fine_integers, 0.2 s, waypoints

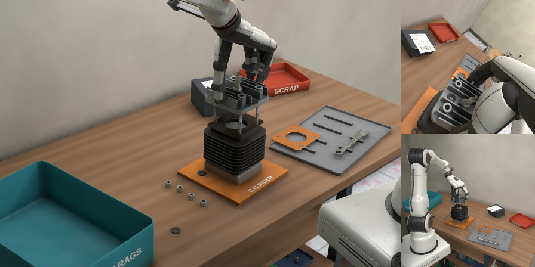R 506 184 242, 0 1 -100, 32 -95 -1, 106, tips 21 4 177, 34 131 178, 9 131 178, -14 60 80, -31 60 73. Base. Camera -661 964 904, 75 -44 -49, -49 -87 2
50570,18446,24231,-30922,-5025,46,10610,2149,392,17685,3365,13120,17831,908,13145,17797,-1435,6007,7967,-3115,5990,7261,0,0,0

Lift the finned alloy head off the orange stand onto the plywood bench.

50984,18661,24454,-30933,-4924,-78,9183,2241,2966,17641,3265,11783,17921,894,11894,17694,-1466,6049,7921,-3019,5890,7317,-40,-4,0
